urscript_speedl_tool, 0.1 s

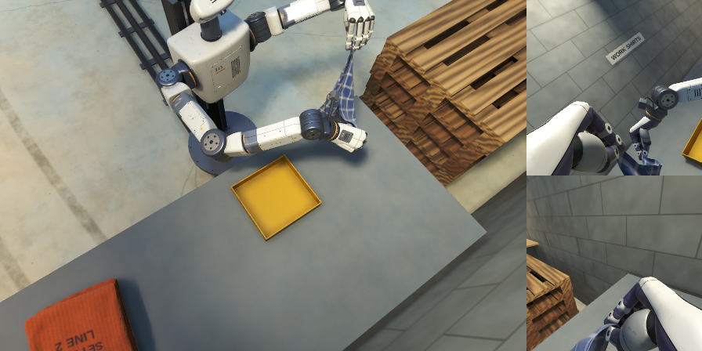R 343 927 566, 49 74 47, 80 -16 -57, 0, tips 14 36 124, 19 47 124, 4 46 125, -13 47 121, -28 50 110. L 277 729 754, 4 84 -54, -5 54 84, 0, tips 11 -45 123, 21 -45 124, 3 -50 127, -13 -47 122, -27 -49 109. Base. Camera 2006, 2 91 40, 100 -2 0

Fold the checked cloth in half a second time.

speedl(in_tool([-0.001, 0.034, -0.073, 0.15, -0.23, -0.41]), a=5) # right
rq_move(255) # right
set_thumb([0.000, 0.000, 0.000]) # right
set_index([0.000, 0.000, 0.000]) # right
set_middle([0.000, 0.000, 0.000]) # right
set_ring([0.000, 0.000, 0.000]) # right
set_little([0.000, 0.000, 0.000]) # right
speedl(in_tool([0.068, 0.018, 0.027, -0.09, 0.22, 0.37]), a=5) # left
rq_move(255) # left
set_thumb([0.000, 0.000, 0.000]) # left
set_index([0.000, 0.000, 0.000]) # left
set_middle([0.000, 0.000, 0.000]) # left
set_ring([0.000, 0.000, 0.000]) # left
set_little([0.000, 0.000, 0.000]) # left
set_base([0.000, 0.000, 0.00])
